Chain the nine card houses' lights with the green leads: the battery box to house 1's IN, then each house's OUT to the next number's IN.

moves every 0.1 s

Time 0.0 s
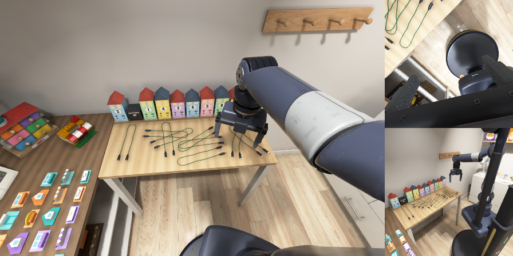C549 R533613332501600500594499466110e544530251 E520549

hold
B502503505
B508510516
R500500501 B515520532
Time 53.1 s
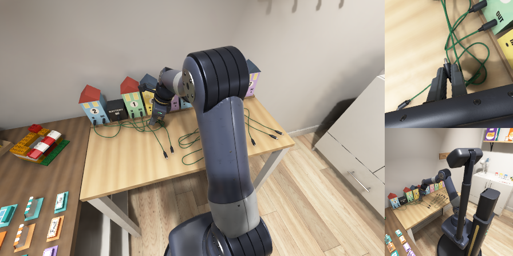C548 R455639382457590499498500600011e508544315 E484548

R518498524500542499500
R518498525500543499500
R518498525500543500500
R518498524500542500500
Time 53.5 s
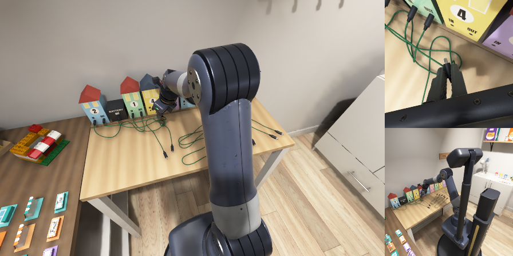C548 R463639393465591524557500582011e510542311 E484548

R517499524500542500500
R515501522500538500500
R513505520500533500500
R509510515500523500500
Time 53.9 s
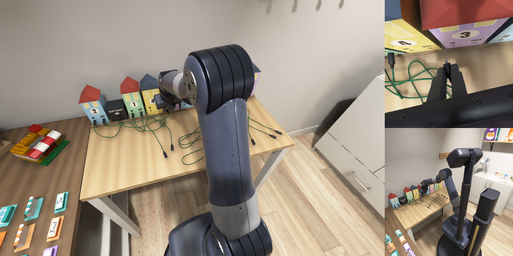C548 R469640403483591539592500539011e508543313 E484548

R504514510500513500500
R502514506
R501510503
R501504501
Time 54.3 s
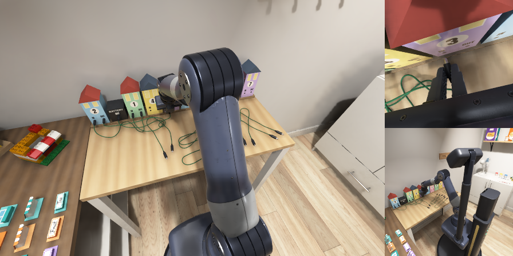C548 R470645406488591540596500528011e506546317 E484548

hold
hold
R501499499500501500500
hold
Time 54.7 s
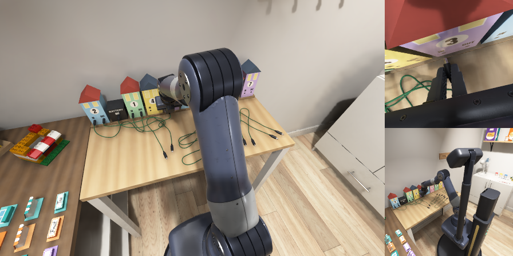C548 R470646406488591541596500528011e506546317 E484548

R500500499
R500500501501500500500
R499500504502500501500
R498499507
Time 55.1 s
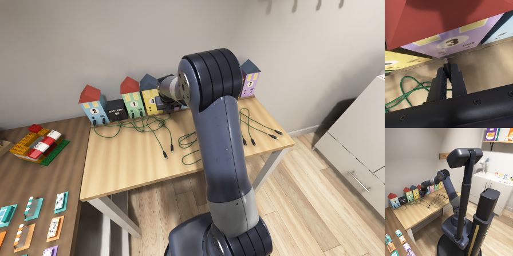C548 R470646407488590542596500527011e506546317 E484548

R498499508
R498499509
R497499511
R497499510
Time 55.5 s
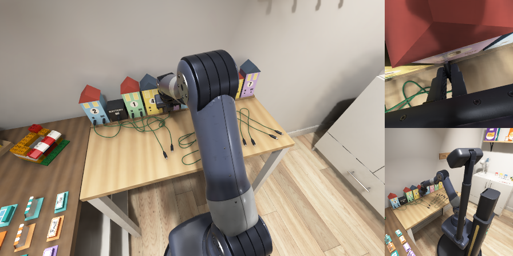C548 R469646410488591541596500527011e505548320 E484548

hold
hold
R500499501
R501499499502499500513
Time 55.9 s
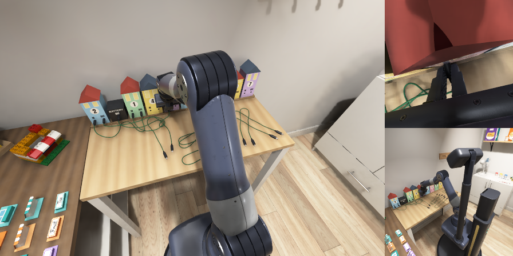C548 R469646411488590541596500527011e505548320 E484548

hold
hold
hold
hold
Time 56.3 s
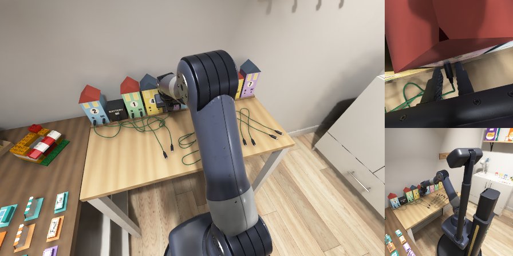C548 R469646411488590542596500528024e505548320 E484548

R501495496
R502489492500498500504
R504486486500490500500
R505486481500480501500
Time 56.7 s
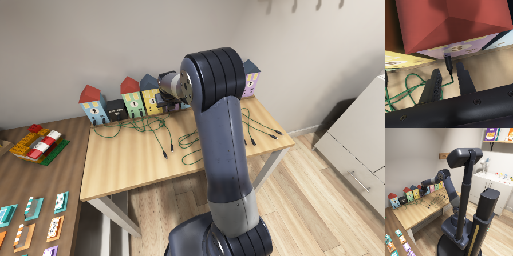C548 R470642406484590541593500538028e507545316 E484548

R504490478500471501500
R504496477500465500500
R504499476500460499500
R504499476500457500503
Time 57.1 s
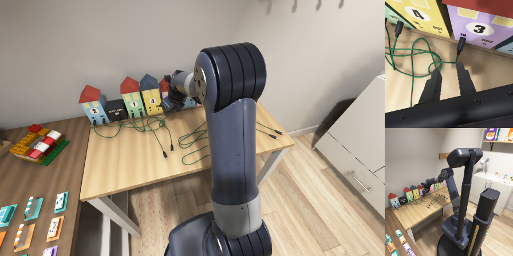C548 R471640396465590526560500580028e513542312 E484548

R503500475500455500500
R503501475500456500500
R504501475500456500500
R504500475501456500500
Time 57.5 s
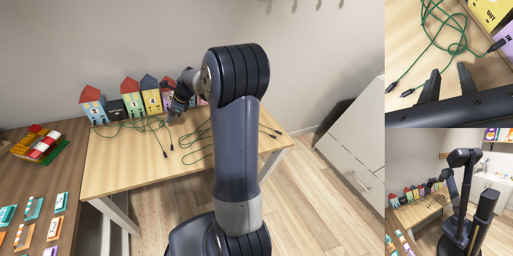C548 R472640386456590499499500600031e515543315 E484548

R504500475501456499500
R504500475500456499500
R504500475500456500500
R504501475500456500500
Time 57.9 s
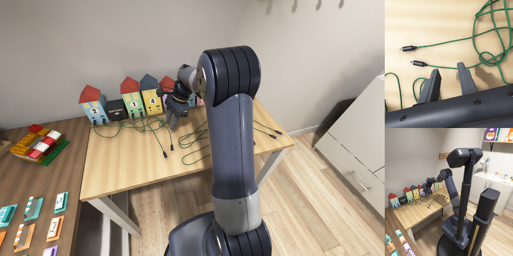C548 R474640375466590473437500578031e514545319 E484548

R504500475501457500500
R504500474501457500500
R504500474500456499500
R504501475500456499500
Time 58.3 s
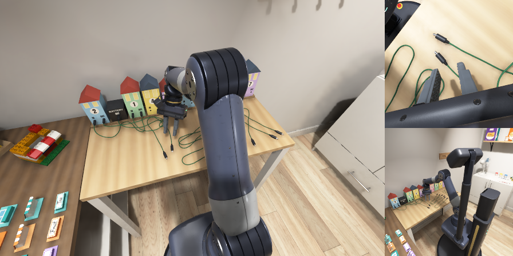C548 R475641364490591459403500524031e509547319 E484548

R503506478500463500500
R503512482500470500500
R502515490500481500500
R502514495500492500500
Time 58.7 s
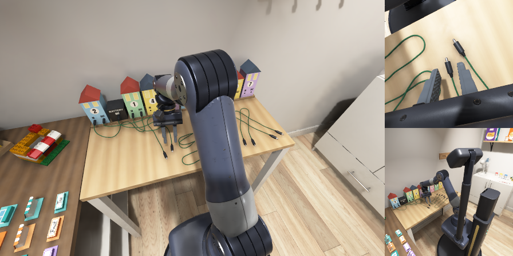C548 R476646358506590458401500486031e504547318 E484548

R502509498500498500500
hold
hold
hold
R501503499501500500491
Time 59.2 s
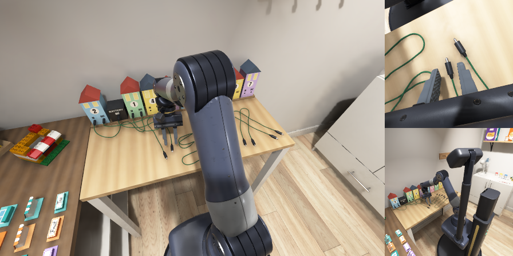C548 R477648358507590458401500485031e503548319 E484548

R502508498
R502512498
R501513499
R501510499
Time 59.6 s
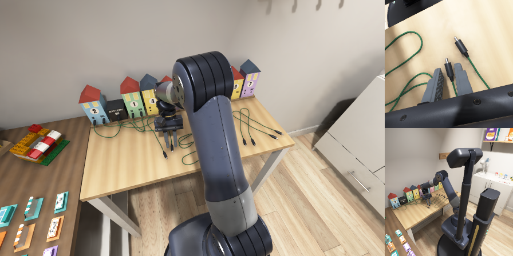C548 R477652357507591458401500485022e503549320 E484548

R501507499
R501504499
hold
R501501499500500501478
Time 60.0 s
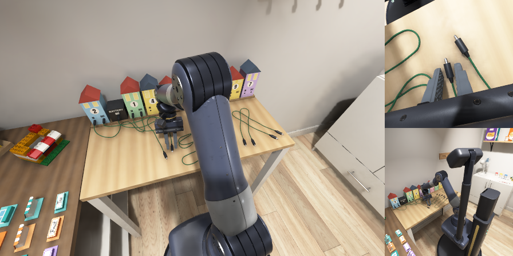C548 R477654357507591459401500485022e502549321 E484548

hold
hold
R498501499
hold
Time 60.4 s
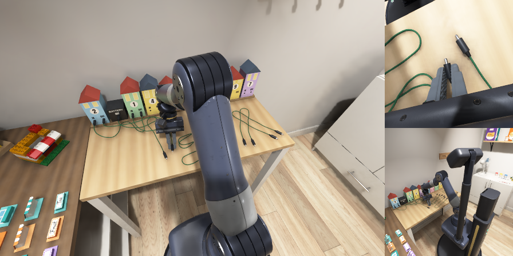C548 R477654357506591458401500485011e502549321 E484548

R499501499500500500500
hold
hold
hold
R500494499
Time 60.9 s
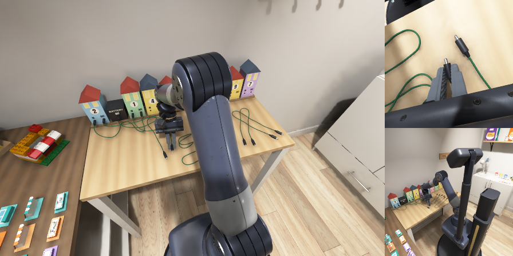C548 R477654357507591459401500485011e502549321 E484548

R500486500
R501475501500502500500
R501470503500507500500
R501473509500517500500
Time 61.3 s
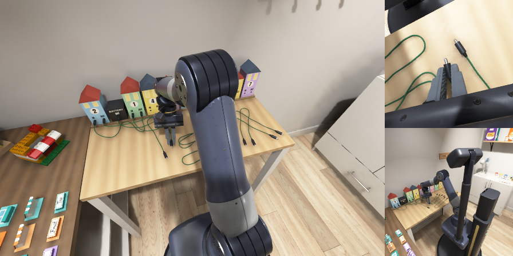C548 R477645358504591458401500489011e505546317 E484548

R502482515499527500500
R502490520499536500500
R502496523500541500500
R502498525500544500500
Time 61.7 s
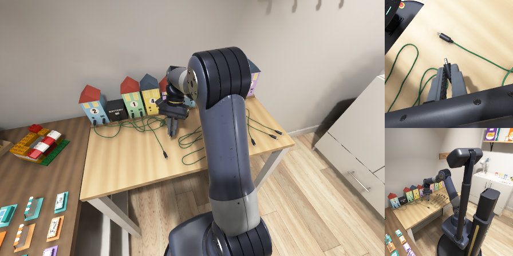C548 R478640366484591461408501538011e510546318 E484548

R502498525500544501500
R502498525500544501500
R502498525500544500500
R502498525500545500500
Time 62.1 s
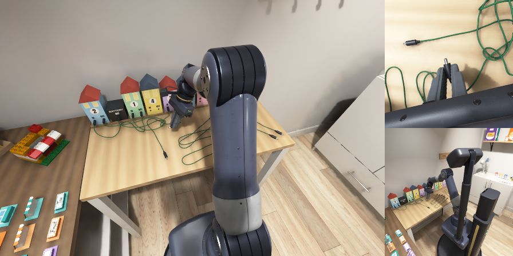C548 R478640377463590479451500587011e516544318 E484548

R502498524500544500500
R502498525500544500500
R502498525500543499500
R502498525500544500500
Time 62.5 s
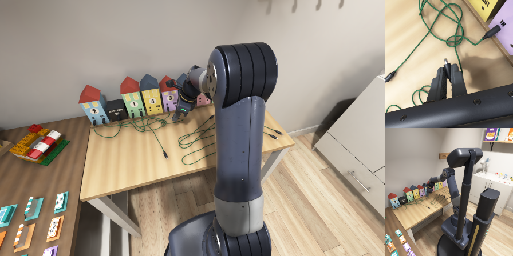C548 R479639388458591506515501599011e518542314 E484548

R502498524500545500500
R502499524500545500500
R502498525500544500500
R502499524500542500500
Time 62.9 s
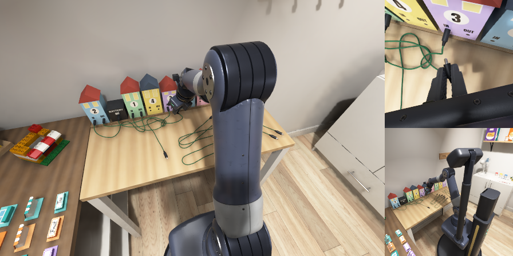C548 R480639399471591530573500569011e515541312 E484548

R502501522500539500500
R501507517500529500500
R500513514500520500500
R500516509500511500500
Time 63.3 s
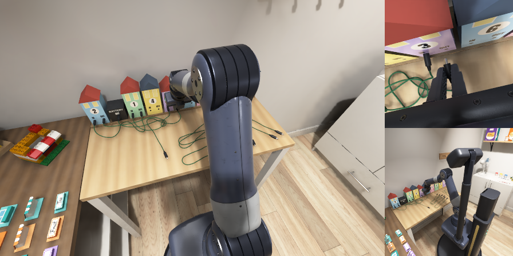C548 R480642407487591540595500530011e511544316 E484548

R500513505
R500508501
hold
R500499499
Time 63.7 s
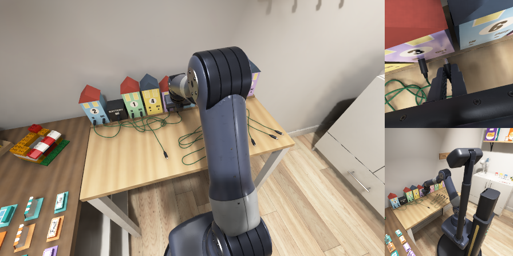C548 R479646409488591541596500527011e510546318 E484548

hold
R500499500
R500499503
R499499506
R498499508
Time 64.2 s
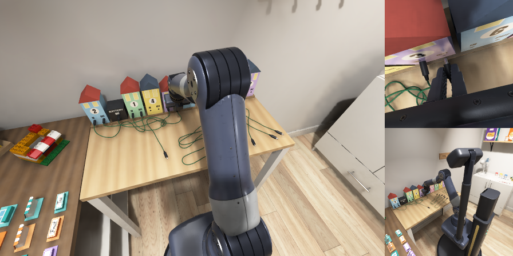C548 R479646410488591540596500527011e509546319 E484548

R498499508
R497499509
R497499511
R497499510
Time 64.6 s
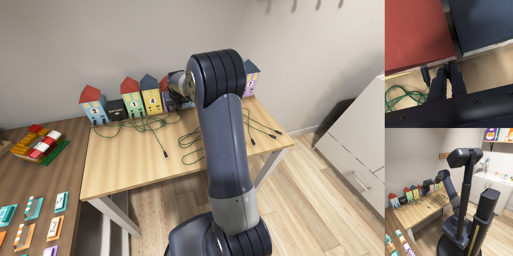C548 R478646413489591539596500527011e508548322 E484548

hold
hold
R499499502
R500499499502500501513
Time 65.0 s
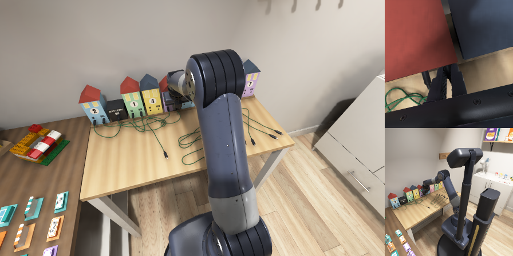C548 R478646414489591540596500527011e508548322 E484548

hold
hold
R501499499
R501498498
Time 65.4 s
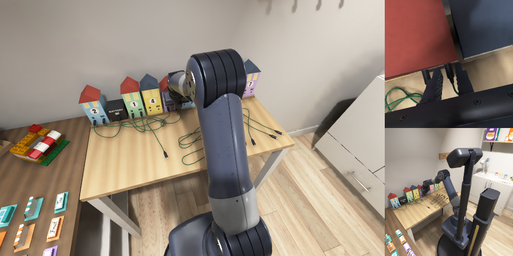C548 R478646413488591541596500527024e509548321 E484548

R502494496500499500500
R502489492500497500504
R502486485500489500500
R501486478500480500504
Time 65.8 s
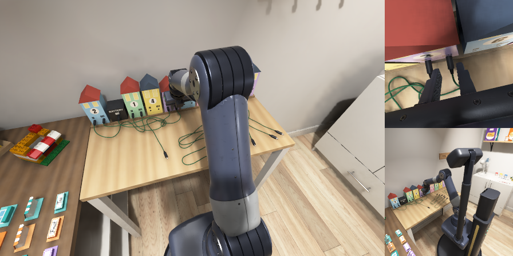C548 R478641409484591539592500538028e510545317 E484548

R499491473500469500500
R497497471500461500500
R496499470500457500500
R496499471501456500500
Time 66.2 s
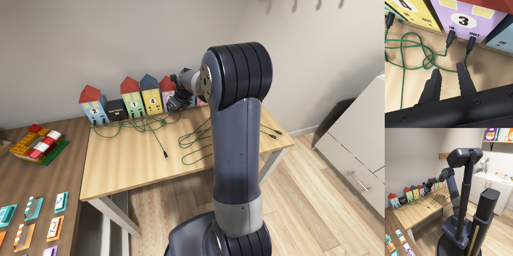C548 R477640396466591524557500582028e515542313 E484548

R496500470501455500500
R496500469500455500500
R496500470500455500500
R496501470500456500503
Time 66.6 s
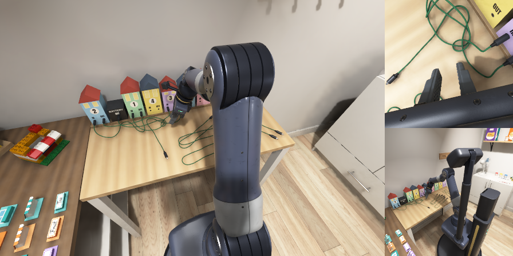C548 R475640383458591498494500600028e516542314 E484548

R496501470500456500500
R496500469500455500500
R496500469500455500500
R496500470500456500500
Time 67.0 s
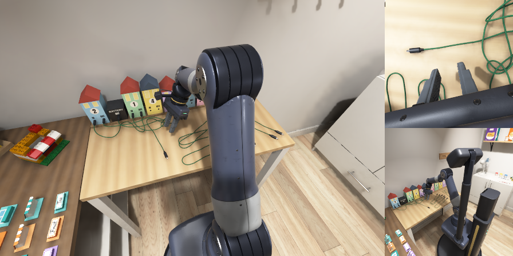C548 R473640370468591472433500575031e513544316 E484548

R496501470500456500500
R497501470500456500500
R497500469500456500500
R497501470500457500500
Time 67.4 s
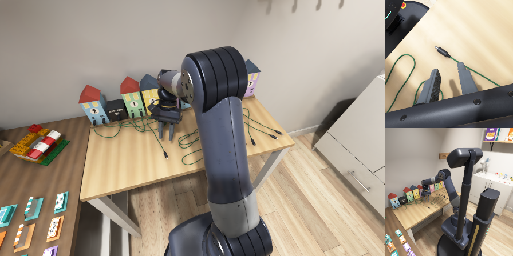C548 R471641357493591459401500517031e507545315 E484548

R497505474500462500500
R498511478500469500500
R498515486500479500500
R500516493500489500500
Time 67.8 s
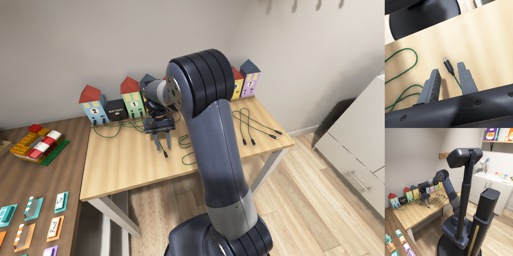C548 R470646350510591459403500477031e501545313 E484548

R501509497
hold
hold
R500500500
R501500500500500500496
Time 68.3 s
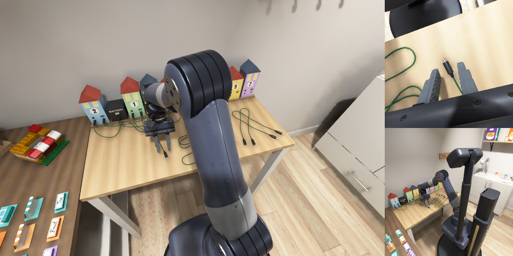C548 R470648349510591459403500476031e500546314 E484548

R502504499
R503508498
R503511498
R502513498
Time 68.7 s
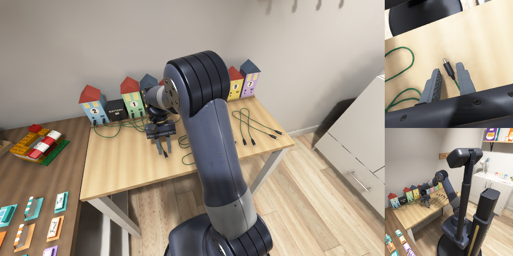C548 R471651349510591459403500475027e500546315 E484548

R501511499
R501508499
hold
hold
R501501500500500500473
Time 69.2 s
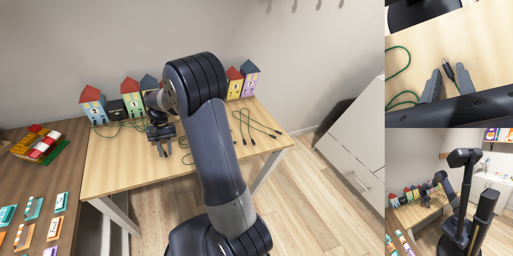C548 R471654348510591459403500475027e499548316 E484548

hold
hold
R499501499
hold
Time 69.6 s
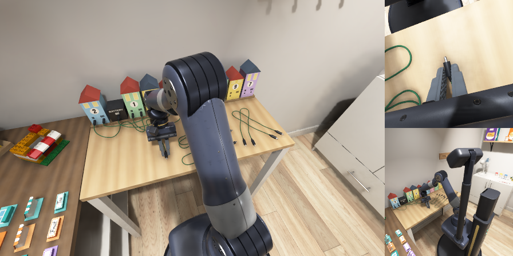C548 R471654349511591459403501475011e499548316 E484548

hold
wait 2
R500495499
R500487499
R500476500500502500500
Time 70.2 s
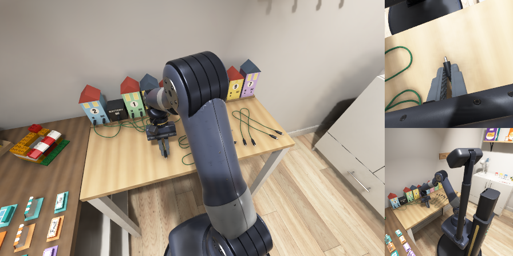C548 R471652348511591459403500475011e500547315 E484548

R499470502500505500500
R497473507500514500500
R495481513500524500500
R493490518499533501500
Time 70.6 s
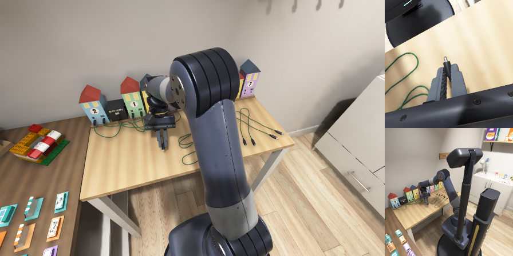C548 R470641352502591458400500496011e503544313 E484548

R491495522499540501500
R491498523500543500500
R491499523500542500500
R490498522500542500500
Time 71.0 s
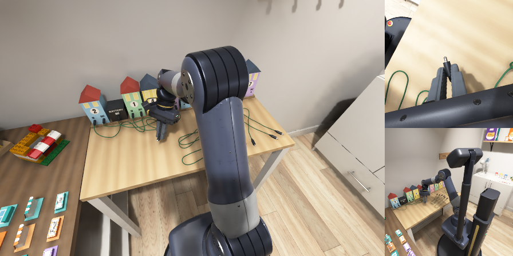C548 R465640362477590464416500555011e508544315 E484548

R490498523500542500500
R491498523500542500500
R491498523500543500500
R490498523500543500500
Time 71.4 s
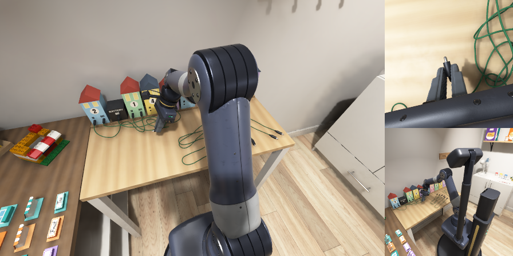C548 R461640372460591485465501594011e510543313 E484548

R490498523500543500500
R491498522501542500500
R491498522500542500500
R491498523500543500500
